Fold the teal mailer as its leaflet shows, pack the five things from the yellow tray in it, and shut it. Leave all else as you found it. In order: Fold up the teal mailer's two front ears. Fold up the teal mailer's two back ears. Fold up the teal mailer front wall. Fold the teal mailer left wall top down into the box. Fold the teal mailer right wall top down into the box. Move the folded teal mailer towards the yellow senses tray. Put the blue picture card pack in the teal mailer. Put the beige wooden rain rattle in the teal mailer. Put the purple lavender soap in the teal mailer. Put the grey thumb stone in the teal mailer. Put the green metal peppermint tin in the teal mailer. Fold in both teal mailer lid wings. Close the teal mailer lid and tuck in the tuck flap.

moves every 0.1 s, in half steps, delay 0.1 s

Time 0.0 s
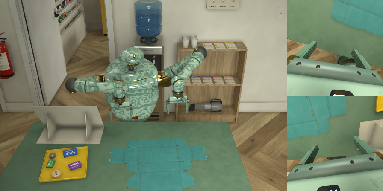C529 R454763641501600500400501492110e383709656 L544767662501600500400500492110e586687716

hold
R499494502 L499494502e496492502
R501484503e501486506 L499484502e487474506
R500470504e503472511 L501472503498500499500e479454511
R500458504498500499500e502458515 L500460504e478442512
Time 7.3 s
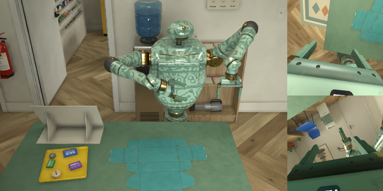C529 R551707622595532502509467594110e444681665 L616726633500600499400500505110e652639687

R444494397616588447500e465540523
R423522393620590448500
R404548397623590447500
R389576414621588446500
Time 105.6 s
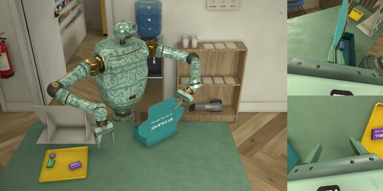C529 R430783602511598483414501449087e361704634 L537755654433556451441500581002e580712752

R376520446501504503500
R376518446502504501500
R374518445502504501500
R382518447501504503500
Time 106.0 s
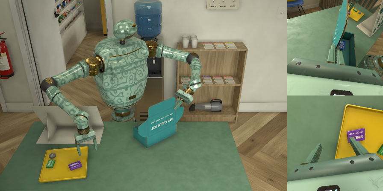C529 R404787590509598484412501452087e352701642 L537755654433556451441500581002e580712752

R426512468
R472504487
hold
hold
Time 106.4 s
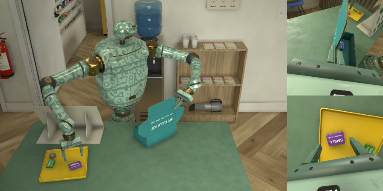C529 R388790583508598485411500454087e350700644 L537755654433556451441500581002e580712752

hold
R501498503
R501520503
R499556502
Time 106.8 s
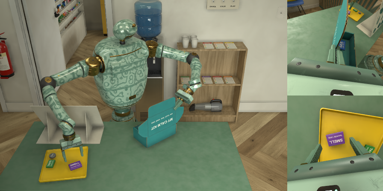C529 R388790583508598484411500454087e350700644 L537755654433556451441500581002e580712752

R499576502
R500566500
R499540502e518510483
R501516503
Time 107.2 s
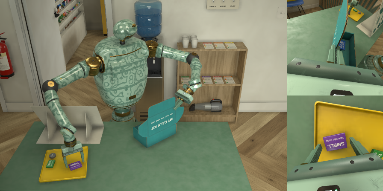C529 R388802583508599485411500454087e354705640 L537755654433556451441500581002e580712752

R500502500500500500480
hold
hold
hold
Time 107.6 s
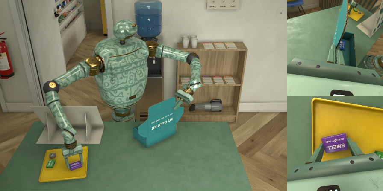C529 R388805583508599485411500454069e355705639 L537755654433556451441500581002e580712752

R502476501
R502434501
R500424500
R500454500
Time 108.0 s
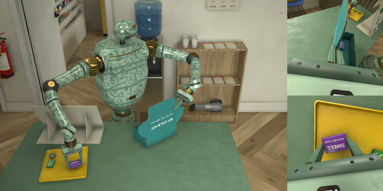C529 R388799583508599485411500454069e353703641 L537755654433556451441500581002e580712752

hold
hold
hold
hold
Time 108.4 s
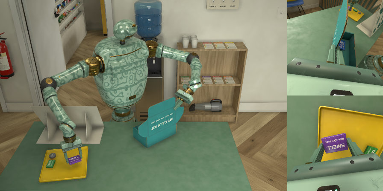C529 R388793583508599485411500454069e351701643 L537755654433556451441500581002e580712752

hold
hold
R501498503
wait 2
R500498500
R510496504
R554488527
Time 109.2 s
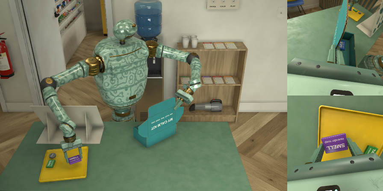C529 R388793583508599485411500454069e351701643 L537755654433556451441500581002e580712752

R603480550500498500500
R632476564498496499500
R636474566500494500500
R634474565
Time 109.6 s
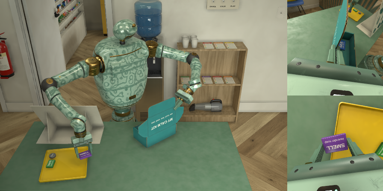C529 R406790592508598484412500453069e353702641 L537755654433555451441500581002e580712752

R636474566501496498500
R637474567501496498500e573510447
R636474566500496500500
R634474565500496500500
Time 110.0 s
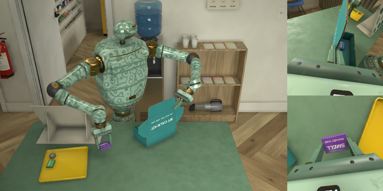C529 R434785606509599485413500450069e364705632 L537755654433556451441500581002e580712752

R632476568501496498500
R631478570501496498500
R627484572500494500500
R622490576500494500500
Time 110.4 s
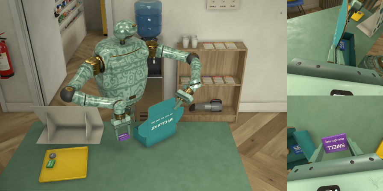C529 R461780619509599485415500447069e387707622 L537755654433556451441500581002e580712752

R616496578499494497500
R613500580499494497500e631504502
R607506579501492498500
R587532564500494500500
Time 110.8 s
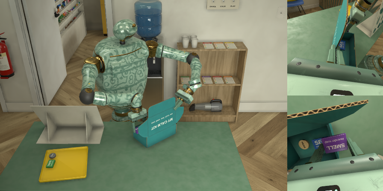C529 R486779635509598485417500444069e415709619 L537755654433556451441500581002e580712752

R560562547501496498500
R527590524
R506600509501498498500
R497580501
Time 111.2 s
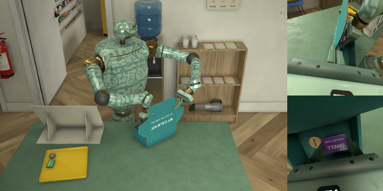C529 R499790646510599486419500441069e431716624 L537755654433556451441500581002e580712752

R497548498
R497520498
hold
R498500499498500499500
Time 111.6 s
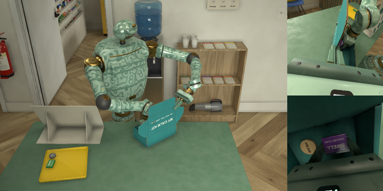C529 R499802646510599487419500441069e431724627 L537755654433556451441500581002e580712752

hold
hold
R498500499500500500515
hold
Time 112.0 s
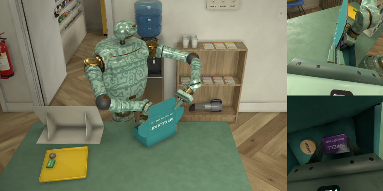C529 R499802646510598486419500441069e431724627 L537755654433556451441500581002e580712752

hold
hold
R500492500
R500448500
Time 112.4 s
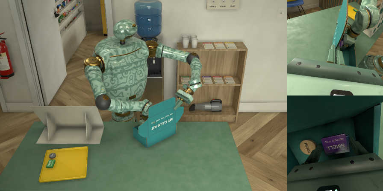C529 R499802645510598486419500441084e431724627 L537755654433556451441500581002e580712752

R498402496
R478388482500502500500
R453404466502506501489
R415442440502510501500
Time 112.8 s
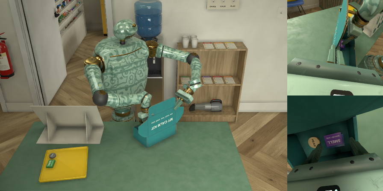C529 R495782642510598486418500442073e425711621 L537755654433556451441500581002e580712752

R387476417502512501493
R370494407503512502500
R368496405503514502493
R368498410502514501500
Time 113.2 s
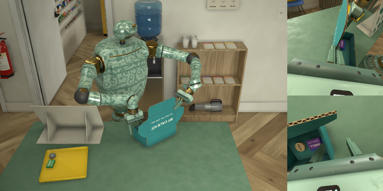C529 R474779626509599487414501448059e404708619 L537755654433556451441500581002e580712752

R366500416502516501500
R361504432502522501500
R358506449503530502496
R355510471504536500500
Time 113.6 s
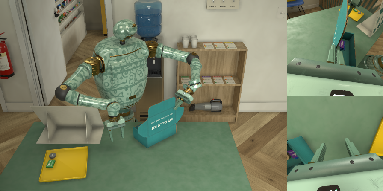C529 R442779609507599487407502464055e370704628 L537755654433556451441500581002e580712752

R355512487504540500500
R354516496506542501500
R355516499506544501500
R356516500506544501500
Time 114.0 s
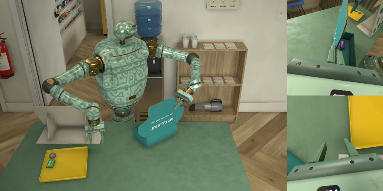C529 R415782607504599490401503489055e355701639 L537755654433555451441500581002e580712752

R355516501506544501500
R354516500506542501500e451480566
R354516500506542501500e461484563
R356514500506542501500e469488554
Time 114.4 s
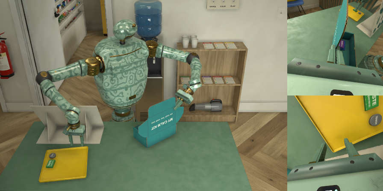C529 R386786607501600493402503520055e342696654 L537755654433556451441500581002e580712752

R355516501506544501500e478490543
R356514500503544502500e484494533
R365514500505540503500
R413506500503526502500
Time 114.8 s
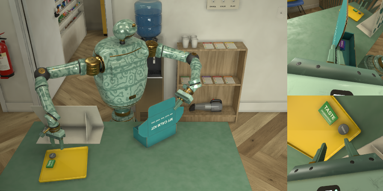C529 R356789607500600497413501549055e337694664 L537755654433555451441500581002e580712752

hold
hold
R503500499
R500506500500502500497
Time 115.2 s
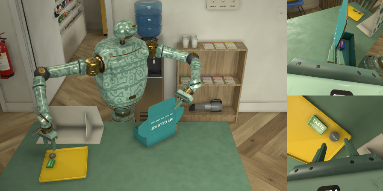C529 R348790607499600499417500556055e336694665 L537755654433555451441500581002e580712752

R501540498500520500500
R504572498498534499500
R502574497499526502500
R499554497
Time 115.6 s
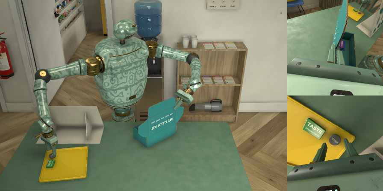C529 R349802606499600499427500569052e340696658 L537755654433555451441500581002e580712752

R500526500
R499508502498500499487
hold
hold
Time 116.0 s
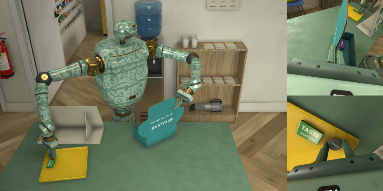C529 R349805606499600499428500569041e341698655 L537755654433555451441500581002e580712752

hold
R502492501
R503456499
R500422500e474480550
R500436500e479486541
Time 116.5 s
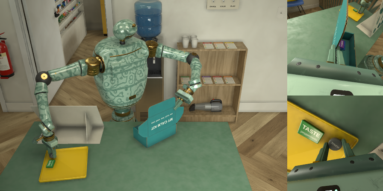C529 R349802606499600499428500569041e340696658 L537755654433555451441500581002e580712752

R499474502
hold
R500500500
R511498502500498500500
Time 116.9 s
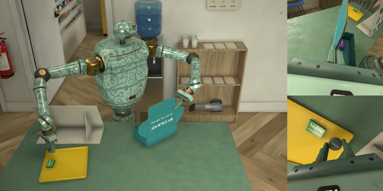C529 R349794606499600498428500569041e337695663 L537755654433555451441500581002e580712752

R564490507500480500500
R621482514501460498500
R654478518501450498500
R658476519500448500500
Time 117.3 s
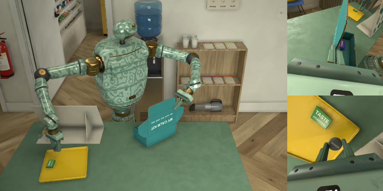C529 R361792607499600498419500558041e338694661 L537755654433555451441500581002e580712752

R656476518500448500500
R656476518501450498500
R658478519501450498500
R658478519501448498500
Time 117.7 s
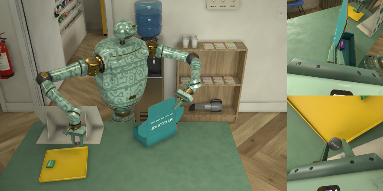C529 R393787611499600498403500525041e344697651 L537755654433555451441500581002e580712752

R655476520501448498500e583528417
R655476520501450498500
R655476520500450500500
R654480526500454500500
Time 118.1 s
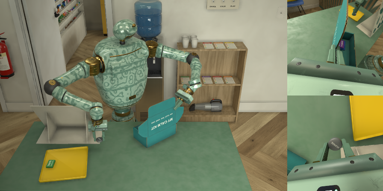C529 R426782615500600498401500488041e360703635 L537755654433555451441500581002e580712752

R648484539500460500500
R642488551501468498500
R635492563501476498500
R626496570499484497500e631506479
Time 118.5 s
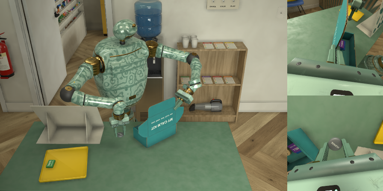C529 R460779624500600499409500458041e393707620 L537755654433555451441500581002e580712752

R622500576499486497500
R622500581499488497500
R622500581500490500500
R621500578500490500500
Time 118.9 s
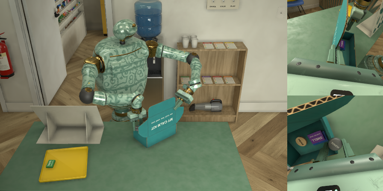C529 R486779640501600498414500449041e422708620 L537755654433555451441500581002e580712752

R619502577501488498500
R615506577499488497500
R596530565499492497500
R570558546499494497500
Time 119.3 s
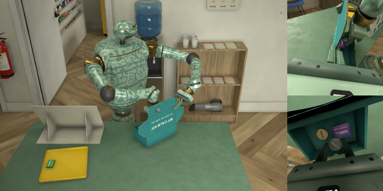C529 R507779654500600498418499443041e442709627 L537755654433556451441500581002e580712752

R537590523
R512604507
R497586501
R497550498
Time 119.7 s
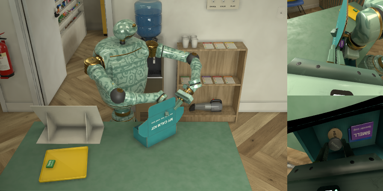C529 R517795661500600498419499441041e452721636 L537755654433556451441500581002e580712752

R498520496
hold
R497502498500500500500
hold
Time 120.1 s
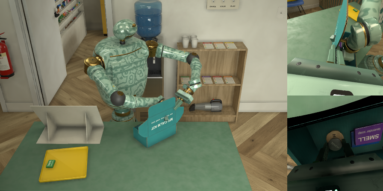C529 R517802661501600498419500441041e452725638 L537755654433556451441500581002e580712752

R498502499500500500515
hold
hold
hold
R498492499
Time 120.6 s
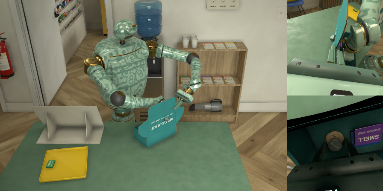C529 R517802661501600498419500441056e452725638 L537755654433556451441500581002e580712752

R500450500
R497404498
R481388488500496500500
R459402472500492500506
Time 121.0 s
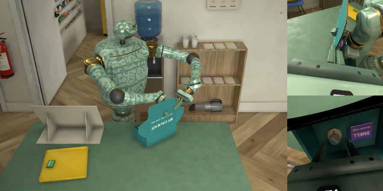C529 R516789660502600498420500441056e451719635 L537755654433556451441500581002e580712752

R421440448500486500500
R389474428500480500506
R371496419500478500500
R370498418500476500504
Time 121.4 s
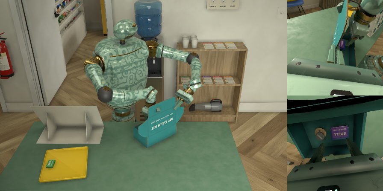C529 R499779649503600498427501432067e436710624 L537755654433556451441500581002e580712752

R370498418500476500500
R368498417500476500504
R368500417500476500500
R368500420500476500500
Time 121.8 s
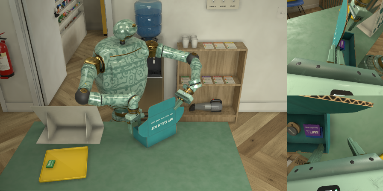C529 R469779630505600498441501419075e397708620 L537755654433556451441500581002e580712752

R368502429500478500500
R365506437500478500503
R367508445498480499500
R367512452498480499500
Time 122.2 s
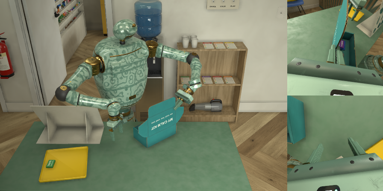C529 R445779617506600499453502412078e376706626 L537755654433556451441500581002e580712752

R366514458498480499500
R366514461498480499500
R368514462500482500500
R366514461500482500500
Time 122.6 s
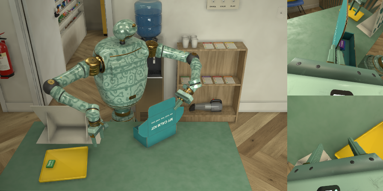C529 R418782608508600498466501406078e356702638 L537755654433556451441500581002e580712752

R366514461498480499500
R366514461498480499500
R368514462498480499500
R368512462500480500500
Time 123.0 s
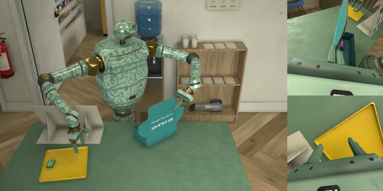C529 R391785600509600499478501402078e346697649 L537755654433556451441500581002e580712752

R368512462500480500500
R368514462498480499500
R368514462498480499500
R377512463498482499500
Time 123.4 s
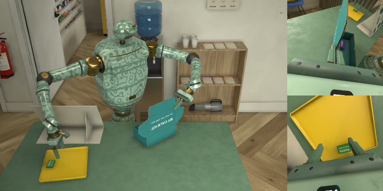C529 R360789591511599500494501400078e344696651 L537755654433556451441500581002e580712752

R422506477497488501500
hold
R497500501
hold
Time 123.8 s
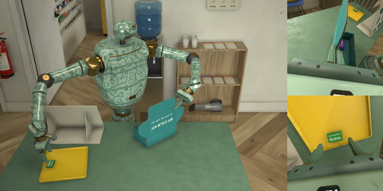C529 R350790588511599499499500400078e345698650 L537755654433556451441500581002e580712752

hold
hold
hold
R504538500
R506574501500502500500
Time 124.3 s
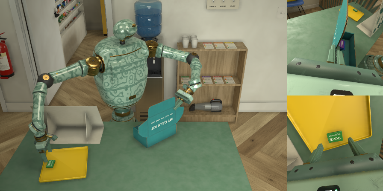C529 R350790588510599499499499400078e345698650 L537755654433556451441500581002e580712752

R505578503
R502554501
R499528502
R499508502500500500479
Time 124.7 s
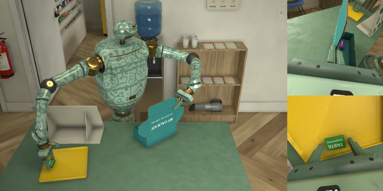C529 R351804588511599500498500400078e350704644 L537755654433556451441500581002e580712752

hold
R500498500
hold
R500492500
R500456500
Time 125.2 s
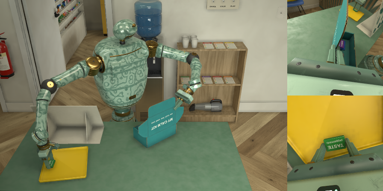C529 R351805588511599500498500400059e351704644 L537755654433556451441500581002e580712752

R500422500
R500436500
R500472500
hold
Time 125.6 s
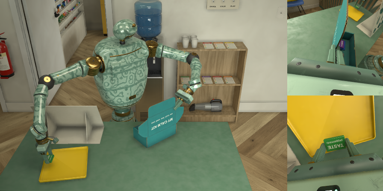C529 R351794588510599499498500400059e347699648 L537755654433556451441500581002e580712752

R500500500
hold
hold
R559492516500514500500
R618484529500526500500
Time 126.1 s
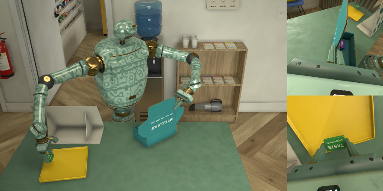C529 R351794588510599500497500400059e346698649 L537755654433556451441500581002e580712752

R648478536500530500500
R650476535500532500500
R650478535500532500500
R650478535498530499500
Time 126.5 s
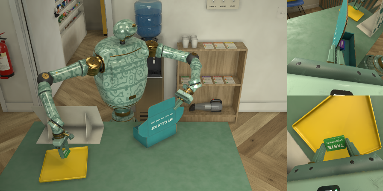C529 R377790594510600498478500402059e345696650 L537755654433556451441500581002e580712752

R649480537499530497500
R648478536501532498500
R648478536501532498500
R646478535500532500500e565534442
